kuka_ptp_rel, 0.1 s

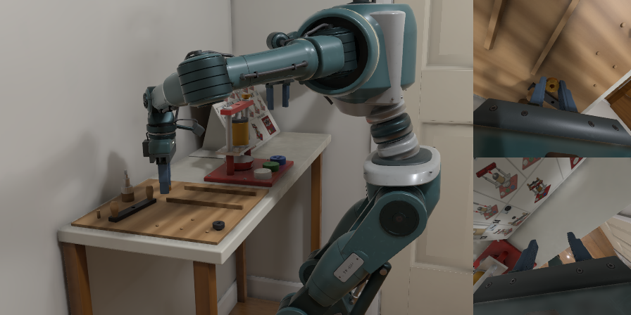R joints 107 85 -110 122 -90 87 -114, 348 -370 152, 0 0 -100, -48 -88 0, 59. L joints 83 59 -99 106 -98 77 69, 434 280 62, 0 0 -100, -34 94 0, 24. Torso joints 353. Base. Camera -170 1353 455, 35 -90 -26, -93 -36 -3

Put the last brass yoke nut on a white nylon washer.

L: PTP_REL {A1 1.36, A2 -1.27, A3 1.22, A4 1.64, A5 1.15, A6 2.19, A7 5.75}
L: GRIP(0.4)
